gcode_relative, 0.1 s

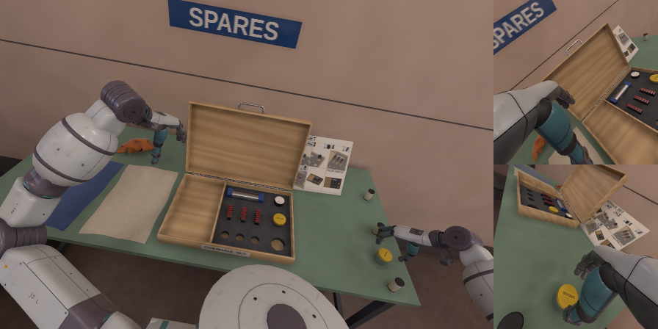R 623 -557 95, 1 0 -100, 69 72 1, 76, tips 22 10 153, 30 106 154, 5 106 154. L 680 378 382, 1 0 -100, -94 33 -1, 119, tips 21 14 152, 30 -130 154, 6 -130 154. Base. Camera 62 102 928, 74 0 -67, 11 -98 13

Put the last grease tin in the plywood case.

T1 G91 G1 X0.1 Y0.1 Z-11.0 A0.0 B0.0 C0.0 S75.8
